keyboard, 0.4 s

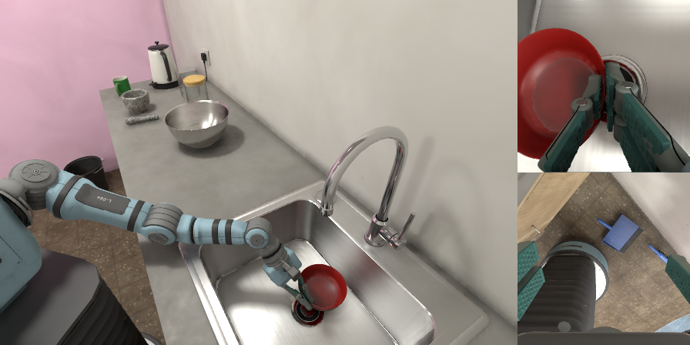R -151 627 -60, 0 100 0, -28 0 -96, 120. L 93 731 382, 51 79 -33, -77 24 -60, 3. Camera 780, -3 61 79, 100 4 0

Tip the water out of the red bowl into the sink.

L> a15 r59 s11 e5 x3
